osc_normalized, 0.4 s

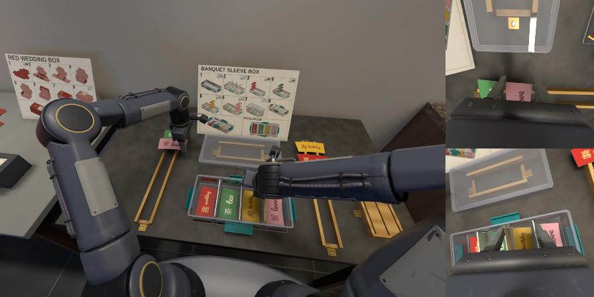R 399 -56 87, 48 6 -87, -9 -99 -12, 66. L 566 232 57, 2 -1 -100, -100 6 -2, 58. Base. Camera 50 11 654, 65 9 -76, 13 -99 0

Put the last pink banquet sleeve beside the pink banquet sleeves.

[0.231, -0.398, 0.017, 0.107, 0.158, -0.495, -0.14, -0.252, -0.544, 0.425, -0.134, -0.184, 0.542, 0.05, 0.000, 0.000, 0.000]
